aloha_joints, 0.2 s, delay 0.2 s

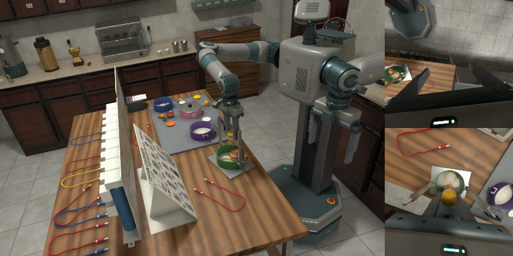R joints 104 7 -99 88 -75 83 78, 585 64 166, -2 0 -100, 1 -100 0, 47. L joints -19 123 22 100 120 -85 21, 506 502 305, 0 0 -100, 0 100 0, 128. Torso joints 688. Base. Camera 1219 963 915, -37 -76 -53, -86 49 -11
[-0.326, 2.146, 0.386, 1.753, 2.103, -1.479, 0.364, 1.00, 1.817, 0.125, -1.736, 1.531, -1.307, 1.453, 1.356, 0.37, 0.688, 0.000, 0.000, 0.000]

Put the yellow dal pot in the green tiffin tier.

[-0.324, 2.144, 0.386, 1.754, 2.103, -1.480, 0.364, 1.00, 1.716, 0.088, -1.790, 1.384, -1.392, 1.395, 1.258, 0.29, 0.688, 0.000, 0.000, 0.000]
